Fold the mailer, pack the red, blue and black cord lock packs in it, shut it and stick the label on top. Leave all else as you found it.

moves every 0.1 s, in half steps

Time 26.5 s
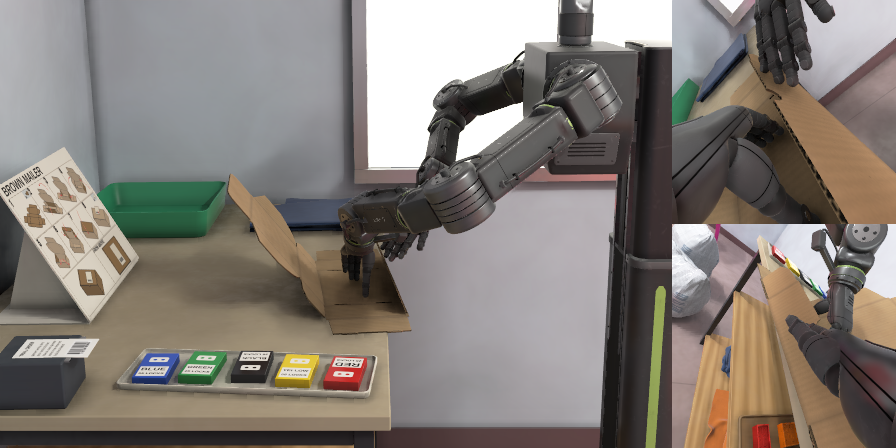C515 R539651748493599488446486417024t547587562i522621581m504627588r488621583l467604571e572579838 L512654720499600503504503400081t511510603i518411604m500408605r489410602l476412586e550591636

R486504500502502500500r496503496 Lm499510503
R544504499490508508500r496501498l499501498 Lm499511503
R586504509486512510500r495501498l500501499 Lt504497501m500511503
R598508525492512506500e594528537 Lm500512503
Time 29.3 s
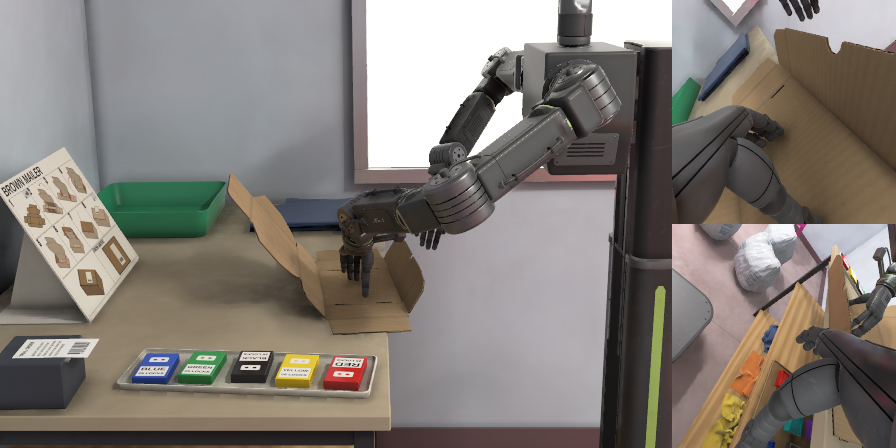C515 R556652792485598510478507403080t519474594i518610590m504611591r489613587l473605569e604561853 L512654720499600503505503400081t513511602i518411604m503409605r489410602l476412586e550591636

Rt490491493r500498501
Rt498497496
Rt498499498 Lm502520503
Lt502494501
Rt499500500 Lt502495501
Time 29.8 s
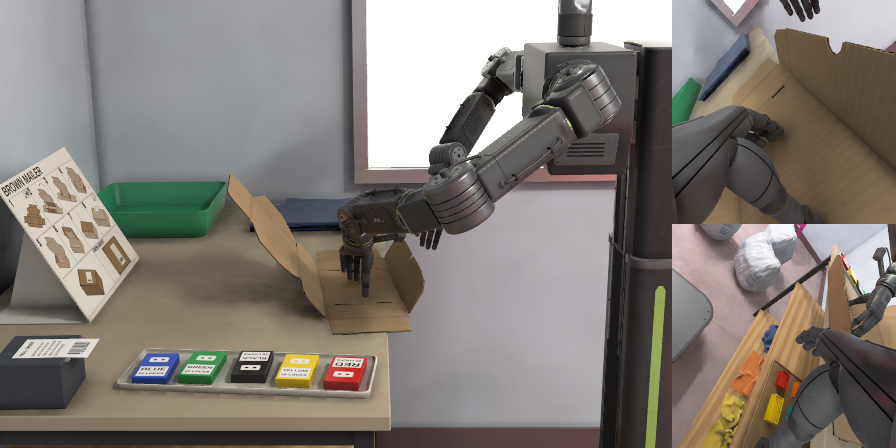C515 R556652792485598510478507403080t513469589i518610590m504611590r489611588l474605570e604561853 L512654720499600503505503400081t513511602i518411604m503409605r489410602l476412586e550591636

Lm501521503
Lt501495501
hold
hold
Lm502522502
hold
Lt501495501
Lm501523502
hold
Lt500495501
hold
hold
hold
Lm502524501
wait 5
Lt499495501
Lm501524501
hold
hold
hold
hold
Lm502524501
hold
hold
hold
Lm501524501
hold
hold
Lm501524502
hold
Lt499495501
hold
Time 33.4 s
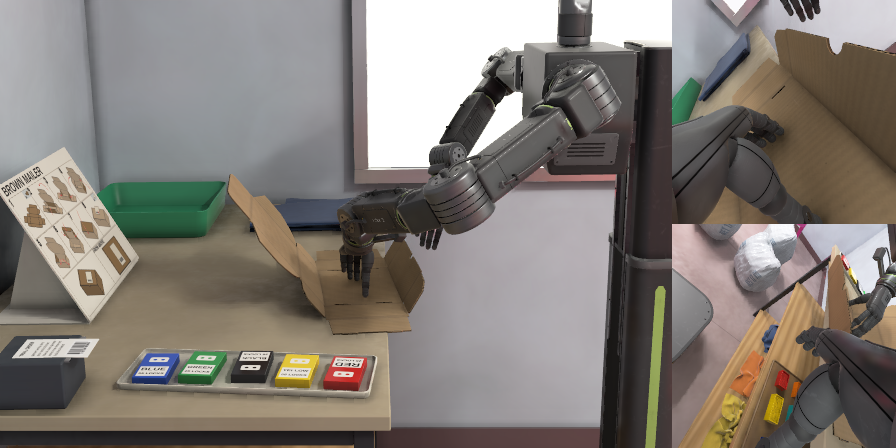C515 R556652792485598510478507403080t513469589i518610590m504611590r489611588l474605570e604561853 L512654720499600504506504400081t513512602i518411604m504410605r489410602l476412586e550591636

hold
hold
Lm502524502
hold
hold
hold
Lt498495501
hold
hold
hold
hold
hold
hold
hold
hold
hold
hold
Lm501523502
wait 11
R488492470510492506500t500503504i500495504m500496504r500496503l501498503e476508494
R475486444518486512500t500509508i500489508m500490508r500490508l502493508e446514491
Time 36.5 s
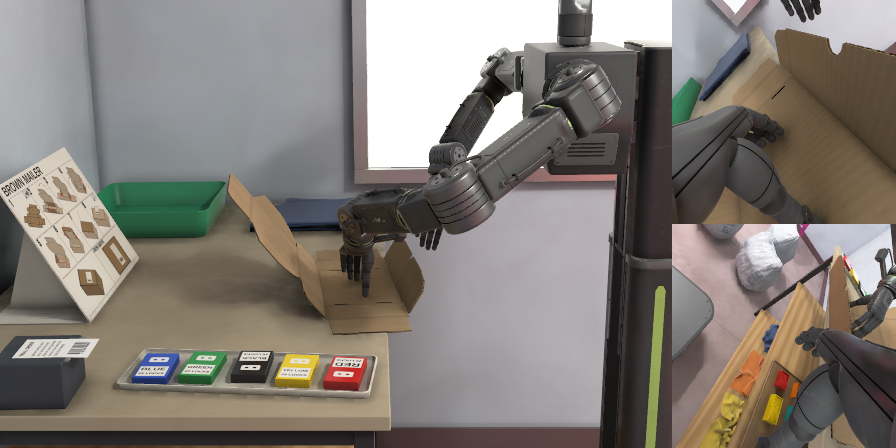C515 R555652790483598512480509402080t513471591i518608592m504609592r489609589l475604571e603561852 L512654720499600504506504400081t512512602i518411604m503410605r489410602l476412586e550591635

R449486433518482512500t500511508i500487509m500488509r500488509l502491509e420522483
R427488443514482510500t500509506i500487508m500487508r500488508l501490509 Lm502523502
R413488459512482504500t500506503i500489507m500488507r500488507l501490508
R406484471512482502500t500503502i500495503m500495503r500495503l500494505
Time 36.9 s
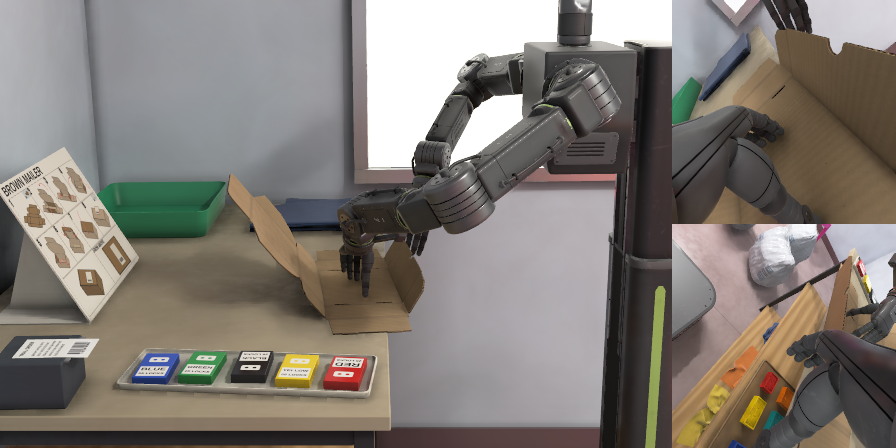C515 R543649781476595519490517402080t513481599i518593602m504594603r489594600l477592583e589564849 L512654720499600504506504400081t513511602i518411604m503410605r489410602l476412586e550591636

R404480475510484496500t500504503i500495503m500496503r500496503l500495504
R404476473508486492500t500506503m500497502r500497502
R408472463506488488500t500505503i500499501m499500500
R415468453504488484500t500510502i500493502m500495501e411482447
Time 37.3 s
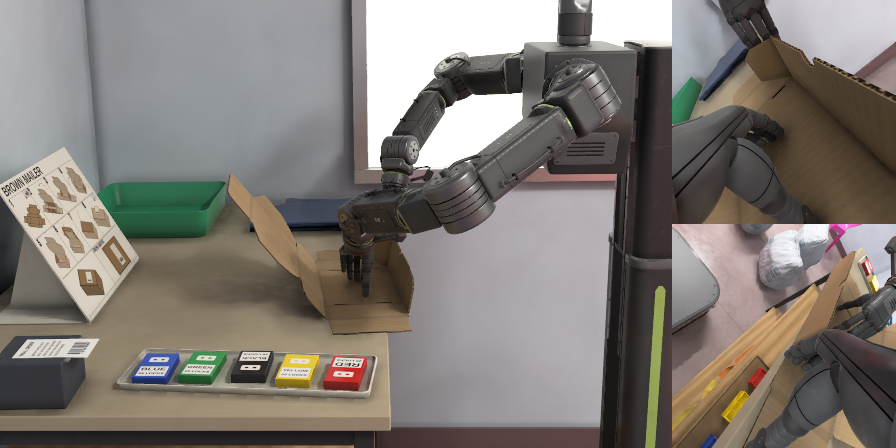C515 R527646776479595522500522402080t513487602i518590604m503591604r489590602l477588586e573563842 L512654720499600504506504400081t513511602i518411604m503410605r489410602l476412586e550591636

R433472437502492482500t500517503i500489503m500493501l499500500e413484441
R455480423500494480500t500518503i500490503m500492502e417492435
R477496414500498478500t500495499i500507498m499503500e425504433
R495512412500500480500m499507499e435512435
